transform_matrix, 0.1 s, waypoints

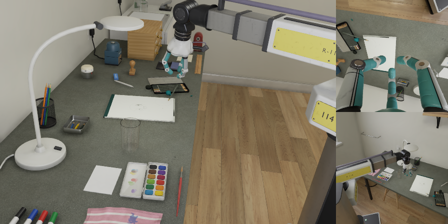R 184 -633 240, -6 -18 -98, 92 37 -13, 28, tips 0 -24 145, 18 10 145, -18 10 145. Camera 974 303 752, -55 -68 -49, -80 60 6
matrix: -0.391 0.918 -0.062 0.184 0.909 0.374 -0.183 -0.633 -0.145 -0.127 -0.981 0.240; gripper: 0.028; thumb: 0.000 -0.024 0.145; index: 0.018 0.010 0.145; middle: -0.018 0.010 0.145

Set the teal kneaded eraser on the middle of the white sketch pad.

matrix: -0.233 0.968 -0.096 0.122 0.956 0.210 -0.203 -0.711 -0.176 -0.139 -0.974 0.241; gripper: 0.033; thumb: 0.000 -0.024 0.146; index: 0.022 0.013 0.146; middle: -0.022 0.012 0.146
